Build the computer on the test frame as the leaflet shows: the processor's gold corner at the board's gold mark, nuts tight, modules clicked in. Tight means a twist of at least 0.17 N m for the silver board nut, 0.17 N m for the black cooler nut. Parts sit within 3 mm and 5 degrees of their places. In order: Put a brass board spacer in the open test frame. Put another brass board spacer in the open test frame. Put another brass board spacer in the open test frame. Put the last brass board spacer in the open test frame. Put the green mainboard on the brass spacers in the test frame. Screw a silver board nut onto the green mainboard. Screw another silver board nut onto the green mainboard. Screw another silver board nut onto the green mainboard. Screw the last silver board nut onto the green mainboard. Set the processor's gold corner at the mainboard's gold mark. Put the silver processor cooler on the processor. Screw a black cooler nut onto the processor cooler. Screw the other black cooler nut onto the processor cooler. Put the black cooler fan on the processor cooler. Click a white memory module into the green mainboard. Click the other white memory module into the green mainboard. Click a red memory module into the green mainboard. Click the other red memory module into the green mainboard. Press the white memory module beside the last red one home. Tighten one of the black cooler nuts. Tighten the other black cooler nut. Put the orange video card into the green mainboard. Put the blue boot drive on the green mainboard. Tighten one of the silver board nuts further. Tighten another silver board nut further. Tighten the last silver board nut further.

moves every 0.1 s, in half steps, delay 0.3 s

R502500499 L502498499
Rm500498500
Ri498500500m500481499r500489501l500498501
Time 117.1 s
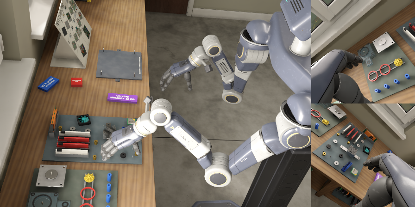C542 R554757563500600500401500488096t515488623i521606624m504606625r487607622l472604602e622769580 L502760470500600500599500512096t515512623i521394624m504394625r487393622l472396602e587757456

Ri496500500m500456485r500458494l502476507
R504498499i495500500m502444462r502436467l506446496
Rm502457456r503447447l507438468
Ri498500500m502481467r502476454l504461454
Rr501496475l502487462
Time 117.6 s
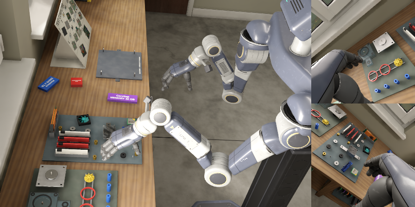C542 R554757563500600500401500488081t515488623i518606624m504563611r488565615l474579609e622769580 L502760470500600500599500512096t515512623i521394624m504394625r487393622l472396602e587757456

Rm500499493l500501484
Rm500500496r500500497l501500495
Rr500500498
Rl500500498 L501492497501502502500
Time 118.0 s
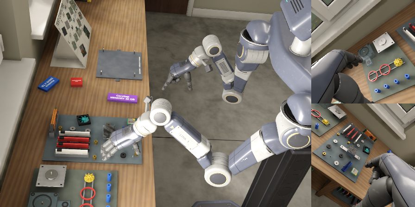C542 R554757563500600500401500488072t515488623i516605624m506544577r490540568l478539562e622769580 L502760470500600500599500512096t515512623i521394624m504394625r487393622l472396602e587757456

Rr500500499 L496480493501506504500
Rl500500499 L489468488500508507500e485490481
L485456481499510510500e481486472
L483444475497514514500e479482466
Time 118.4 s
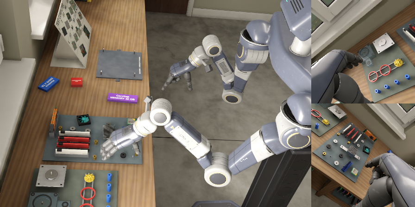C542 R554757563500600500401500488072t515488623i516605624m506544575r490540566l478539560e622769580 L501758469499600500600501510096t515512623i521394624m504394625r487393622l472396602e586756456

L484434472497518517500e478478460
L485426467493522519500e475474452
L486420461490524521500e475470442
L490414456487526521500e479464432
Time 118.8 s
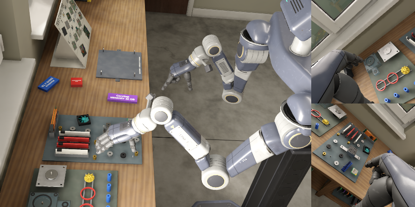C542 R554757563500600500401500488072t515488623i516605624m506544575r490540566l478539560e622769580 L497746465489599499599511499096t515512623i521394624m504394625r487393622l472396602e581753448

L498412451483526521500e483458425
L505414446478528522500e492456416
L513418443473530521500e500452411
L522428439472524516500e511448406
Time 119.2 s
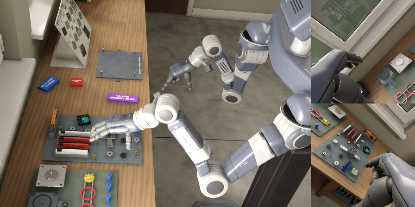C542 R554757563500600500401500488072t515488623i516605624m506544575r490540566l478539560e622769580 L494727455472596492594525478096t515512623i521394624m504394625r487393622l472396602e577745434

L530438434483512511500e525448404
L538450427493504504500e538446405
L546460426497500499500e549446407
L553470424501494494500e559446412
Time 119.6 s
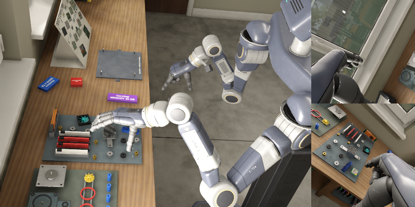C542 R554757562500600500401500488072t515488623i516605624m506544575r490540566l478539560e622769580 L497711441459589481585530457096t515512623i521394624m504394625r487393622l472396602e579733413

L558478425509486492500e569446420
L562486427512482489500e579446428
L564494431513480487500e585444436
L568500436513480484500e585444448
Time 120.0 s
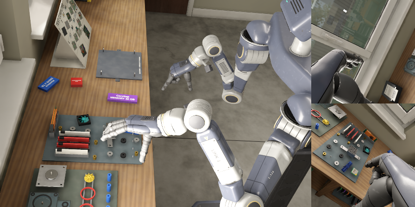C542 R554757562500600500401500488072t515488623i516605624m506544575r490540566l478539560e622769580 L508704424462590480588528462096t515512623i521394624m504394625r487393622l472396602e593721393

L572504442513478484500e590450459
R501500502e501498494 L571508448513478484500e587452468
L568510454512478482500e579454478
L565512461513478484500e575460486
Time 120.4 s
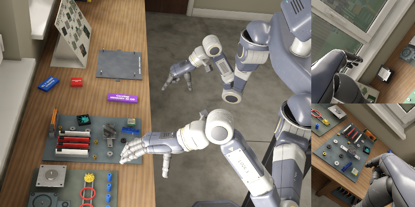C542 R554757562500600500401500488072t515488623i516605624m506544575r490540566l478539560e622769580 L524705409475596484595521479096t515512623i521394624m504394625r487393622l472396602e613710381

L562512466513480484500e574458492
L558512471512480485500e565464497
L549508477511482488500e554468502
L542508484511486491500e545478503
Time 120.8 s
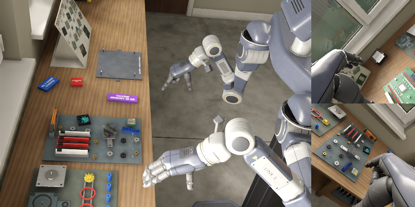C542 R554757562500600500401500488072t515488623i516605624m506544575r490540566l478539560e622769580 L539708400490599492599510497096t515512623i521394624m504394625r487393622l472396602e631700377

L533506488507488493500e534482504
L526504492506492494500e527484504
L517502496504494495500
hold
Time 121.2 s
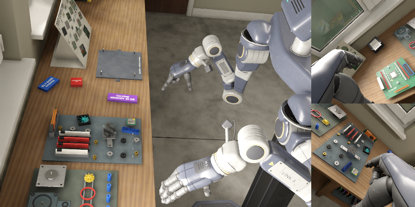C542 R554757562500600500401500488072t515488623i516605624m506544575r490540566l478539560e622769580 L548710396498600498600502509096t515512623i521394624m504394625r487393622l472396602e642695378

hold
hold
hold
hold
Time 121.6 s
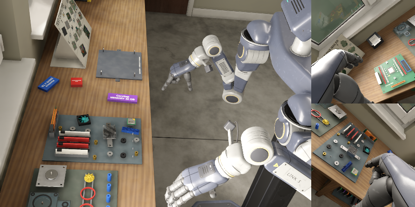C542 R554757562500600500401500488072t515488623i516605624m506544575r490540566l478539560e622769580 L550711395500600500599500512096t515512623i521394624m504394625r487393622l472396602e643694378

L505496504
hold
hold
hold
hold
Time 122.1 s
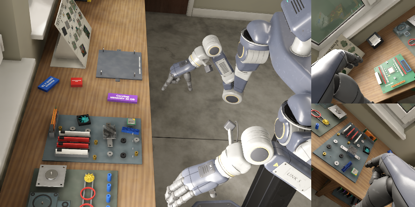C542 R554757562500600500401500488072t515488623i516605624m506544575r490540566l478539560e622769580 L551710395500600500599500512096t515512623i521394624m504394625r487393622l472396602e644694378

R498502501500498500500
R491506501501496497500
R484512501502492496500
R475518502503490493500
R466522503503488491500
R456526503505486489500e466478549
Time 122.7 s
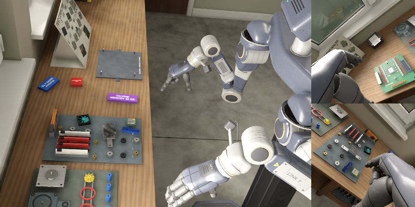C542 R552759562502600501401502485072t515488623i516605624m506544575r490540566l478539560e620768582 L551710395500600500599500512096t515512623i521394624m504394625r487393622l472396602e643694378

R448526501506484491500e458472552
R440526500506482491500e447468547
R431522498506484491500e435462543
R422516495506486491500e426454540
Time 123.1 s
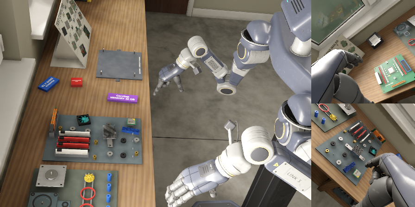C542 R543764562510599506404511475072t515488623i516605624m506544575r490540566l478539560e613763592 L551710395500600500599500512096t515512623i521394624m504394625r487393622l472396602e643694378

R413506489504486495500e417448531
R406496481503488498500e411444521
R401484475503490501500e406438510
R397470465501490504500e407434497
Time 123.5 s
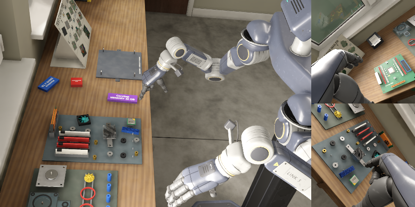C542 R525768561516598512409519464072t515488623i516605624m506544575r490540566l478539560e596753601 L551710395500600500599500512096t515512623i521394624m504394625r487393622l472396602e644694378

R398458455497492507500e410432484
R404448446496494508500e415432473
R410438437494496509500e421432464
R417432433491496511500e429434459
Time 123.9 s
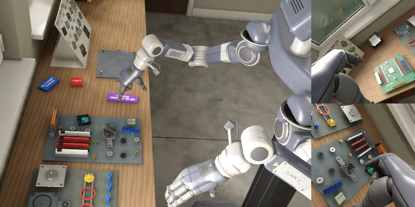C542 R502762553514598514411519458072t515488623i516605624m506544575r490540566l478539560e574738601 L550710395500600500599500512096t515512623i521394624m504394625r487393622l472396602e644694378

R428430432491496511500e441438455
R441430434491498511500e452446453
R452434439491498511500e461452456
R464442447489498509500e469460461
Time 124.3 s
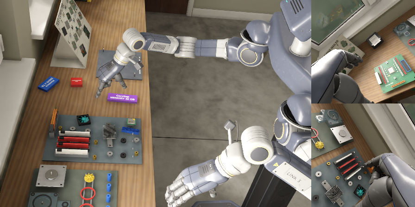C542 R482748538508599508412511454072t515488623i516605624m506544575r490540566l478539560e558722592 L550710395500600500599500512096t515512623i521394624m504394625r487393622l472396602e644694378

R475452459491498508500e478466471
R484466472494498506500 L502498503
R493482486
R499494496498500501500
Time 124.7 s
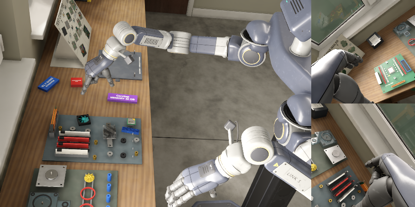C542 R473735526501600502412502452072t515488623i516605624m506544575r490540566l478539560e551713583 L551710395500600500599500512096t515512623i521394624m504394625r487393622l472396602e644694378

hold
hold
R502498503
hold
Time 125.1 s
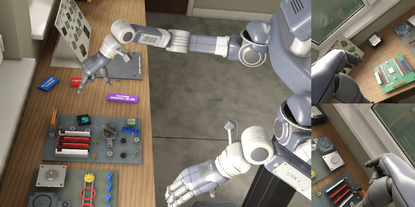C542 R472733523500600500412500452072t515488623i516605624m506544575r490540566l478539560e550711582 L551710395500600500599500512096t515512623i521394624m504394625r487393622l472396602e644694378

B504494501
B511484503
B520473505
B527465506
B531458507
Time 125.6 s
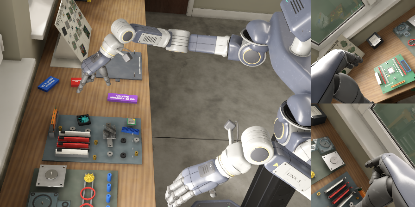C542 R470732524500600501413500451072t515488623i516605624m506544575r490540566l478539560e548711584 L550710396500600501599500512096t515512623i521394624m504394625r487393622l472396602e642694381

B534453508
B536451509
B535453509
B532457508
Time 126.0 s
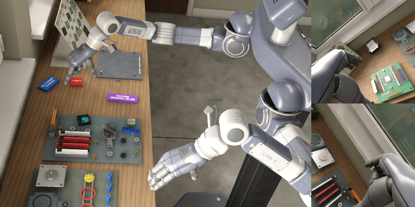C542 R453733538500600500414500450072t515488623i516605624m506544575r490540566l478539560e530712598 L535710412501600500599499514096t515512623i521394624m504394625r487393622l472396602e628693397

B528462507
B522470506
B515480504
B507490501
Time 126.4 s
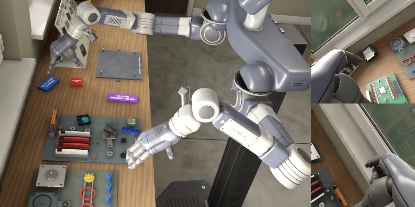C542 R435733551500600500415500447072t515488623i516605624m506544575r490540566l478539560e511711613 L521710427501600500599499517096t515512623i521394624m504394625r487393622l472396602e615694415

hold
hold
hold
hold
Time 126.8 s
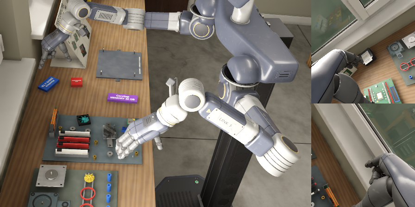C542 R430733555500600500415500447072t515488623i516605624m506544575r490540566l478539560e506711618 L516710432501600500598499518096t515512623i521394624m504394625r487393622l472396602e611694420

hold
hold
hold
hold
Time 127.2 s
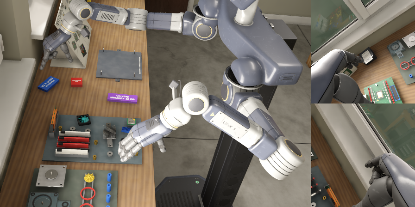C542 R431733554500600500415500447072t515488623i516605624m506544575r490540566l478539560e506711617 L517710431500600500598500518096t515512623i521394624m504394625r487393622l472396602e611694419

hold
hold
R501504502 L501502502
R499512503e498510497 L499510503e494510499
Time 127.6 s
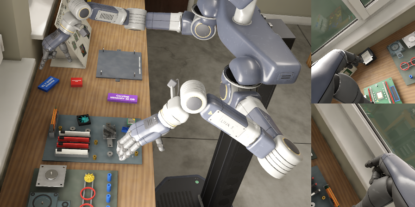C542 R431733554500600500415500447072t515488623i516605624m506544575r490540566l478539560e506711617 L517710431500600500598500518096t515512623i521394624m504394625r487393622l472396602e611694419

R502520503e498522497 L501520504e494522499
R504528502e499532498 L502530503e496532498
R503538501e499538498 L504538502e497538499
R501546502e501546497 L503546501e497546499
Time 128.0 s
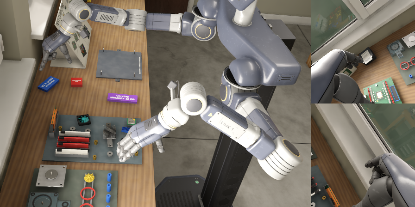C542 R431736554500600500415500447072t515488623i516605624m506544575r490540566l478539560e506714617 L517713431500600500598500518096t515512623i521394624m504394625r487393622l472396602e611696419

R502552503e501550497 L501552502e497550499
R502548503e501546497 L502548503e497546499
R502538503e499538498 L502536503e497538499
R503538501e499538498 L502536503e497538499
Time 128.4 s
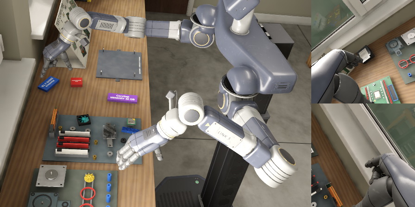C542 R431746554500600500415500447072t515488623i516605624m506544575r490540566l478539560e506724617 L517724431500600500598500517096t515512623i521394624m504394625r487393622l472396602e611707419

R504540502e499542498 L503540501e497542499
R502540503e499542496 L503542501e497544499
R501534502e499536496 L501534502e497536499
R503534501e498532497 L502532503e497532499
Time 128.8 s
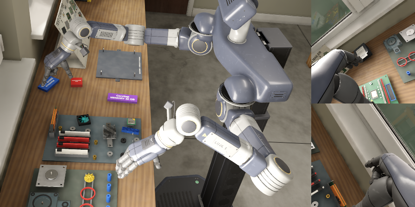C542 R431756554500600500415500447072t515488623i516605624m506544575r490540566l478539560e506734618 L517733431500600500598500518096t515512623i521394624m504394625r487393622l472396602e611716419

R501534502e499534498 L502534503e497534499
R502536503e499538498 L502536503e497538499
R504538502e499540498 L501538502e496540498
R501540502e499540498 L501538502e497540499
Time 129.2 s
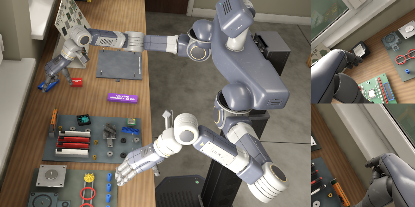C542 R431764554500600500415500447072t515488623i516605624m506544575r490540566l478539560e506742617 L517741431500600500598500518096t515512623i521394624m504394625r487393622l472396602e611724419

R501538502e498540497 L501538502e497540499
R501542502e499544496 L503542501e497544499
R503540501e501540497 L504538502e497542499
R504534502e499534498 L502534503e497534499
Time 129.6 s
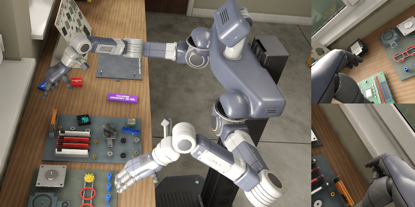C542 R431773554500600500415500447072t515488623i516605624m506544575r490540566l478539560e506751617 L517750431500600500598500518096t515512623i521394624m504394625r487393622l472396602e611733419

R502532503e499534498 L502534503e497534499
R502534503e499536498 L501534502e497536499
R501532502e498536497 L501532502e494536499
R501526502e498532497 L501526502e494532499
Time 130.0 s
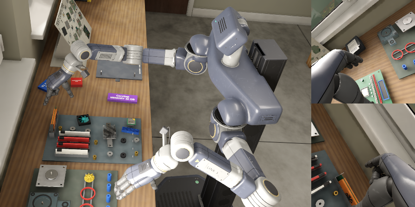C542 R431782554500600500415500447072t515488623i516605624m506544575r490540566l478539560e506759617 L517759431500600500598500518096t515512623i521394624m504394625r487393622l472396602e611742419

R503516501e498522497 L501516502e494520499
R503506501
L504500502
hold
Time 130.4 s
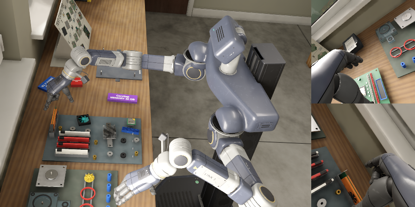C542 R431788554500600500415500447072t515488623i516605624m506544575r490540566l478539560e506766617 L517765431500600500598500518096t515512623i521394624m504394625r487393622l472396602e611749419

R502502503
hold
R501502502500498500500t500503501i500497501
R503504501501486504500t500511501i499489501
